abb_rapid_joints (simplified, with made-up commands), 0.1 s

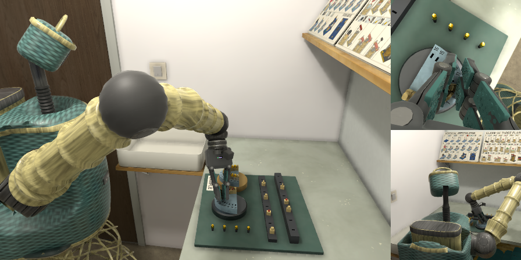R joints 132 26 54 118 -72 -89 158, 616 -131 85, 5 -48 -88, -99 -12 1, 11. Torso joints 493. Base. Camera 555 -885 646, -2 91 -40, 100 0 -4
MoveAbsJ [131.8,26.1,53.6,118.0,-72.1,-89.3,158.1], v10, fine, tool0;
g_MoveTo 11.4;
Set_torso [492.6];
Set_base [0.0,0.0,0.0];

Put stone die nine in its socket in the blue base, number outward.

MoveAbsJ [131.7,26.1,53.5,118.0,-72.2,-89.2,158.2], v10, fine, tool0;
g_MoveTo 26.7;
Set_base [-0.1,0.0,0.0];
